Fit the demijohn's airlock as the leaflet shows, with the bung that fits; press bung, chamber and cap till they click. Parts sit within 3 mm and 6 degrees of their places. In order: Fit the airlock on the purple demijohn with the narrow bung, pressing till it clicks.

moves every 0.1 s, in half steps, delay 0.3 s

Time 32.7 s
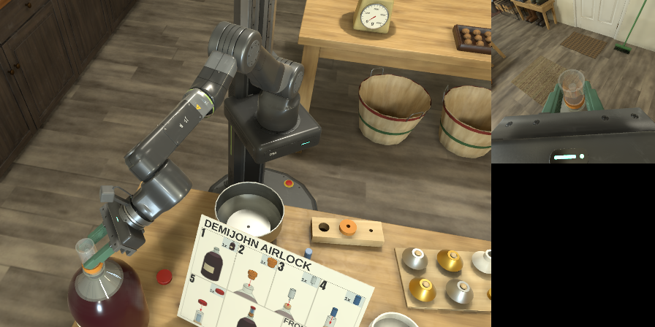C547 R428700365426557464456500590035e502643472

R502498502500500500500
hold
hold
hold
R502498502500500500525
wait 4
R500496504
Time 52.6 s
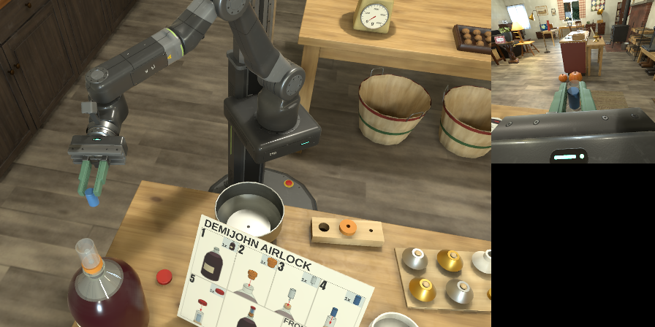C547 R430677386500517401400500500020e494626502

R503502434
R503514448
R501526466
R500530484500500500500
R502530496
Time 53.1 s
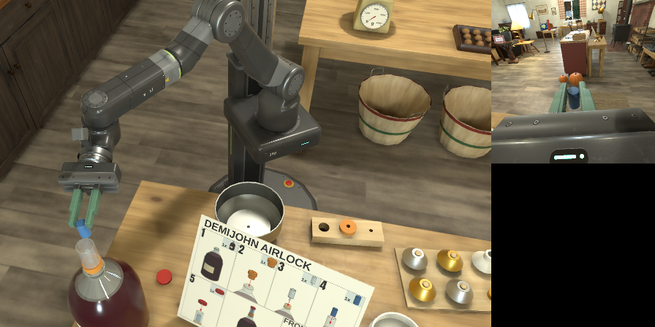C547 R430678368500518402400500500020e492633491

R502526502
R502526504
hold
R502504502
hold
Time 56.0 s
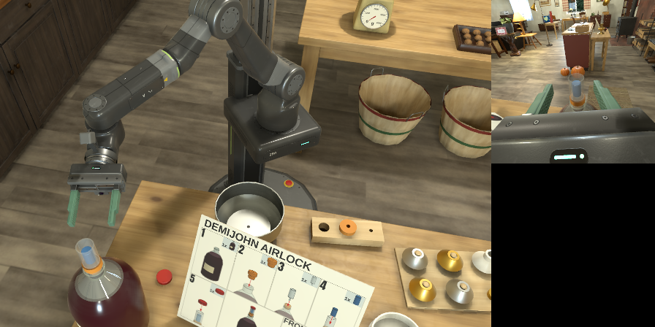C547 R431690379504524403400499495069e490632494

R529600547512490500500
R531602545512490502500
R531602543512490502500
R531602541512490502500
R531602541512490500500
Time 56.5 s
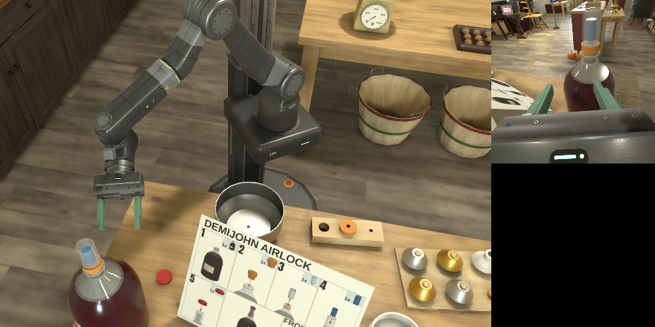C547 R439717393512535407401500487069e486635494

R533604537512490502500
R533604533512490502500
R533598525512490502500
R528590515512490504500
R522570504510490504500
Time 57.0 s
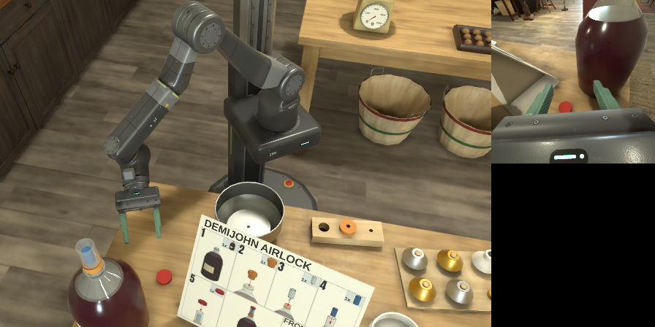C547 R446744404520544413402500478069e479642491

R516548496506492502500
R510524496
hold
hold
hold
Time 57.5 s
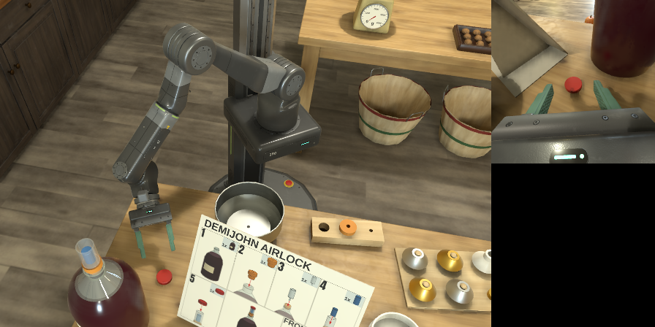C547 R453766407526552419405500469069e474653484

R506516482502500502500
R511534464
R515542460
R511536466
R509526474
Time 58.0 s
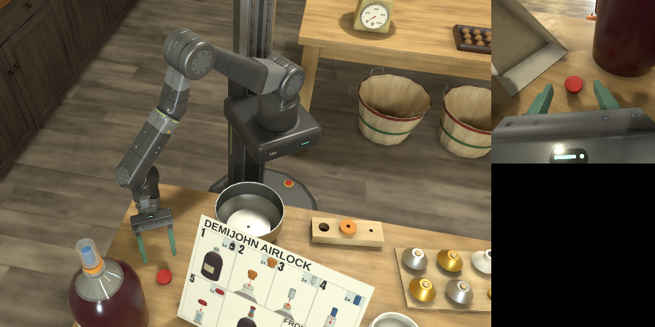C547 R454769404526553420405500469069e474654482

R508518482
R506510492
hold
hold
hold
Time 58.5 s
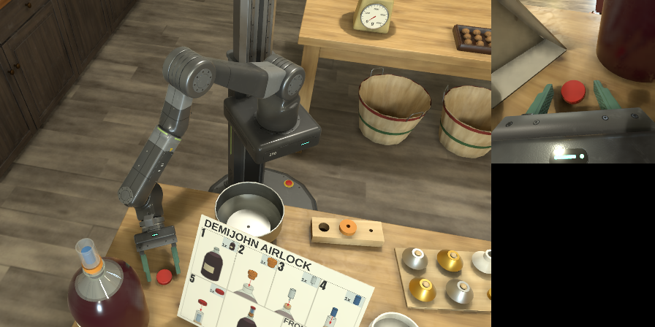C547 R456778396526554420405500469069e474663475

R500498502500500500460
R500498502500500500460
R500498500500500500460
R502498500500500500460
R502498502500500500460
R502498502500500500490
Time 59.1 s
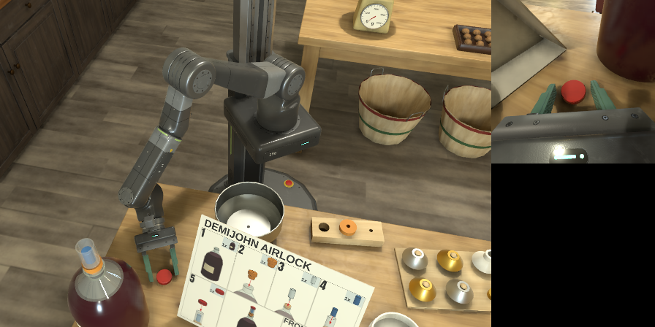C547 R456778396526554420405500469048e474663475

R500498502500500500490
R502498500500500500490
hold
R502498502
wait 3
R500474500
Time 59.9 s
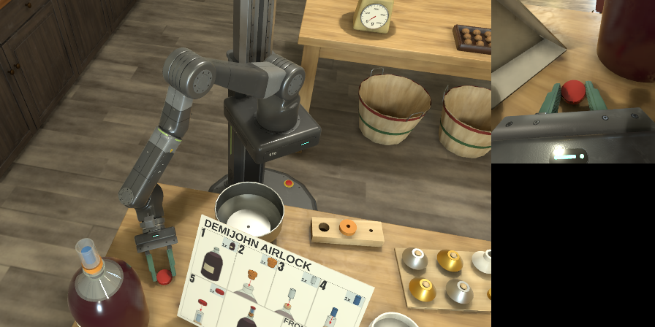C547 R457778396526554420405500469041e475663474

R498446502
R494418504
R490402504
R484392504
R478392506
R474392505
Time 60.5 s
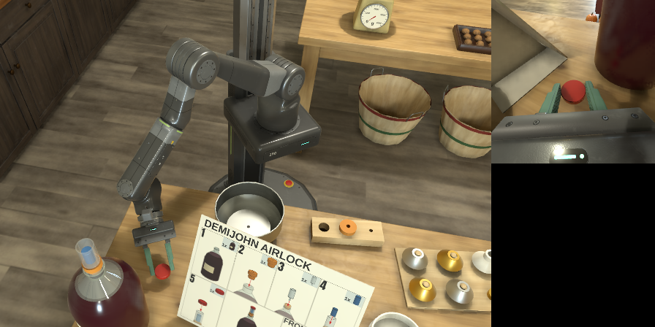C547 R456768396526554420405500469041e477656478

R472394501
R470396497498500500500
R466396491
R464398483
R463400477
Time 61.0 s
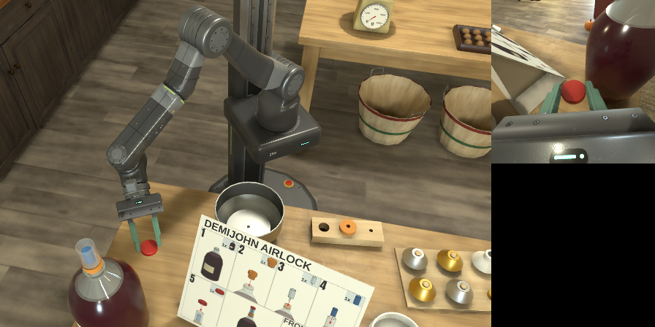C547 R450739397526554420405500469041e485640487

R461402473
R459404469500502500500
R457406463
R459408461498502500500
R461416461498504500500
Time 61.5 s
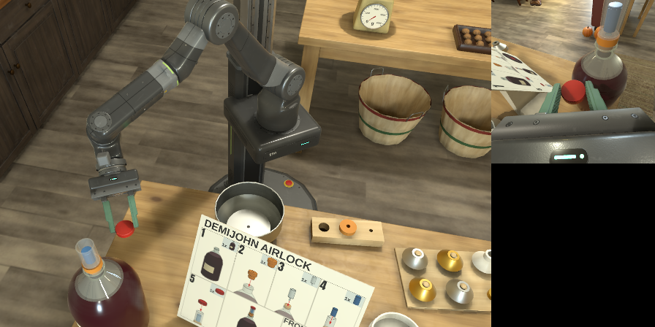C547 R439712392526553420405500469041e488635492

R467422465
R475440471498502502500
R484458480498502502500
R492478490
hold
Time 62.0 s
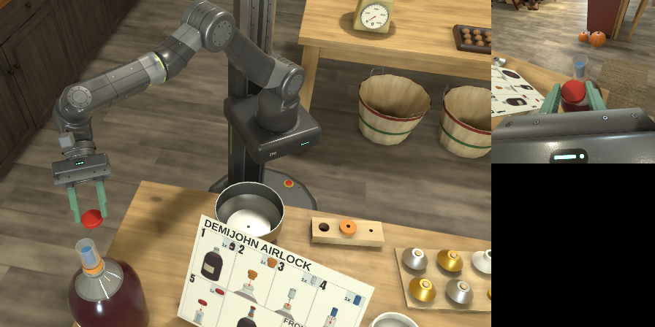C547 R429689381525553419404501471041e486639488

hold
hold
R510498478
R515500454
R521504442
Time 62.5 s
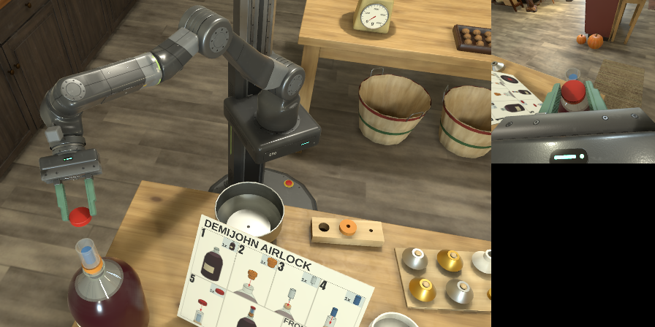C547 R426684378524553419404500472041e485641486

R519506448500500500500
R515510464
R508514482
R504510496
hold
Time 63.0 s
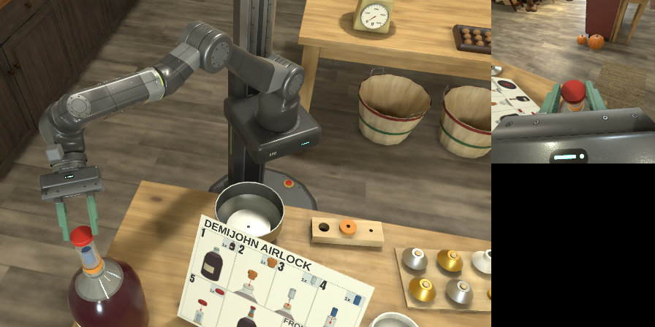C547 R430685366524554419404500472041e485647479

R502496502
hold
hold
R502502502
R502508502
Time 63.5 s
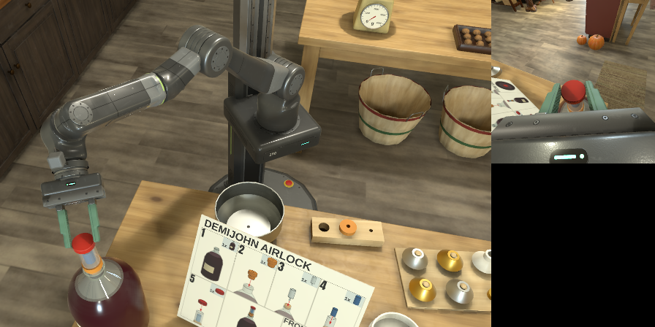C547 R430687365524553419404500472041e485649478

R500510502
R500510502
R502510502
R502508502
R502506502
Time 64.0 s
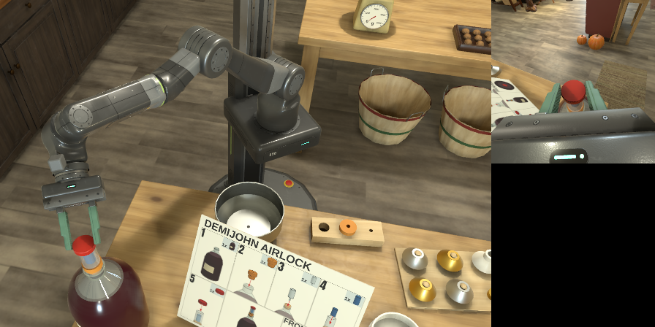C547 R430689365524553419404500472041e485649477

R502510500
R502512500
hold
R500512498
R500512498
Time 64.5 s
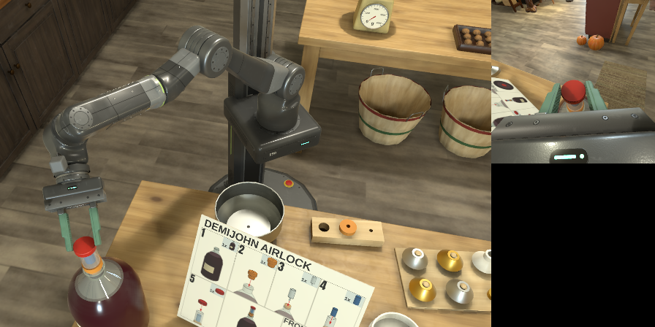C547 R430690365524553418404499472041e484649477

hold
hold
R502500500500500500500
hold
hold
hold
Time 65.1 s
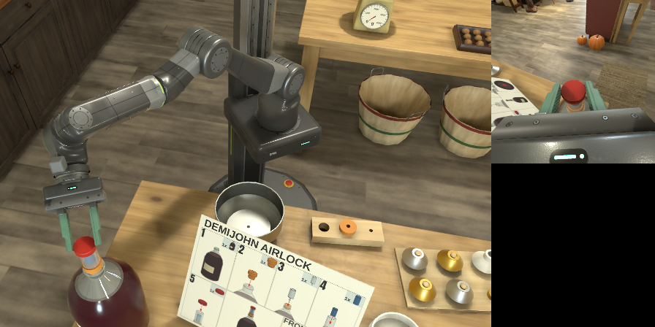C547 R430690365524553418404500472041e484650477

R502498502
hold
hold
hold
R502498502500500500525
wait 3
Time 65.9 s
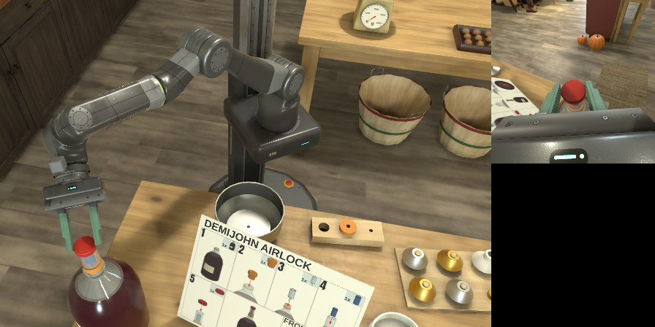C547 R430690365524553419404500472041e484649477

hold
hold
R496480516500500502500
R493464530
R489450542
R489448544
